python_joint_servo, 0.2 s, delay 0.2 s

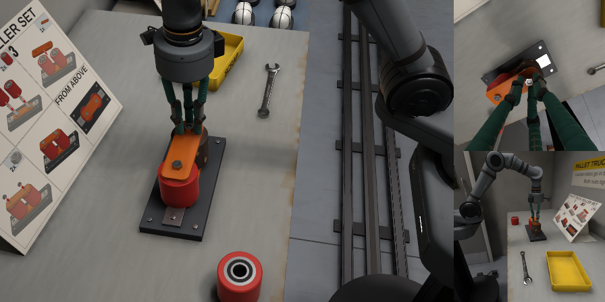R joints 31 -37 28 86 -21 77 152, 586 -40 126, 0 1 -100, 20 -98 -1, 24. Torso joints 723. Base. Camera 408 599 757, 11 -67 -73, -99 -17 1
arm.servo_j([0.549, -0.651, 0.494, 1.507, -0.371, 1.343, 2.657])
arm.gripper.move(0.024)
torso.move(0.723)
base.move(0.000, 0.000, 0.000)

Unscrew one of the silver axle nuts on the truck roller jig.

arm.servo_j([0.532, -0.631, 0.486, 1.519, -0.368, 1.334, 2.850])
arm.gripper.move(0.009)
